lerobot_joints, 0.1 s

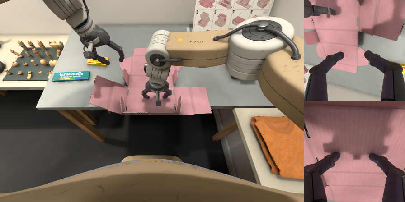R joints 84 -11 -108 64 -69 -8 75, 422 -20 18, 17 0 -99, -1 100 0, 60, tips 0 -38 146, 0 38 146. L joints 101 24 -96 79 -72 11 60, 491 152 178, 14 -27 -95, -1 96 -28, 41, tips 0 29 146, 0 -29 147. Torso joints 510. Base. Head 0 60. Camera 85 1 563, 50 0 -87, 0 -100 0
{"right_j1.pos": 84.4, "right_j2.pos": -10.9, "right_j3.pos": -108.1, "right_j4.pos": 63.7, "right_j5.pos": -69.3, "right_j6.pos": -8.2, "right_j7.pos": 75.3, "right_grip.pos": 47, "right_thumb_x.pos": 0.0, "right_thumb_y.pos": -38.0, "right_thumb_z.pos": 145.9, "right_index_x.pos": 0.0, "right_index_y.pos": 38.2, "right_index_z.pos": 145.9, "left_j1.pos": 100.6, "left_j2.pos": 23.9, "left_j3.pos": -96.0, "left_j4.pos": 79.0, "left_j5.pos": -71.6, "left_j6.pos": 11.0, "left_j7.pos": 59.6, "left_grip.pos": 33, "left_thumb_x.pos": 0.0, "left_thumb_y.pos": 28.7, "left_thumb_z.pos": 146.2, "left_index_x.pos": 0.0, "left_index_y.pos": -29.0, "left_index_z.pos": 147.2, "t1.pos": 510.0, "forward.pos": 0.0, "left.pos": 0.0, "turn_left.pos": 0.0, "pan.pos": 0.0, "tilt.pos": 59.9}

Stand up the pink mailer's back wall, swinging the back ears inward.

{"right_j1.pos": 83.1, "right_j2.pos": -11.5, "right_j3.pos": -109.3, "right_j4.pos": 62.0, "right_j5.pos": -68.1, "right_j6.pos": -8.4, "right_j7.pos": 74.4, "right_grip.pos": 54, "right_thumb_x.pos": 0.0, "right_thumb_y.pos": -37.4, "right_thumb_z.pos": 146.8, "right_index_x.pos": 0.0, "right_index_y.pos": 46.8, "right_index_z.pos": 148.1, "left_j1.pos": 99.8, "left_j2.pos": 9.6, "left_j3.pos": -103.7, "left_j4.pos": 56.7, "left_j5.pos": -70.4, "left_j6.pos": 15.1, "left_j7.pos": 51.4, "left_grip.pos": 32, "left_thumb_x.pos": 0.0, "left_thumb_y.pos": 28.6, "left_thumb_z.pos": 146.2, "left_index_x.pos": 0.0, "left_index_y.pos": -28.6, "left_index_z.pos": 147.1, "t1.pos": 510.5, "forward.pos": 0.0, "left.pos": -0.2, "turn_left.pos": 0.0, "pan.pos": 0.0, "tilt.pos": 59.8}
